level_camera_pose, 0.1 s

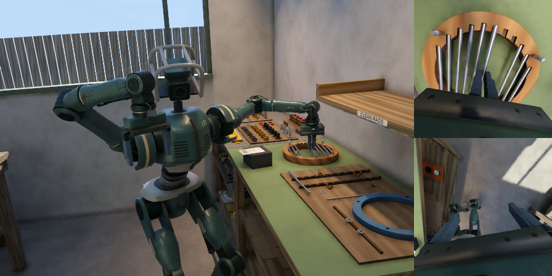R -186 308 902, 0 100 0, -80 0 -60, 110. L 501 565 1625, 1 100 4, -100 1 5, 7. Base. Camera 623, -2 28 96, 100 7 0
R454577476500600500420500440110 L625641656501600504400501505007 B500500500

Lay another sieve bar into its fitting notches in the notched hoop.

L625644657500600503400500505000
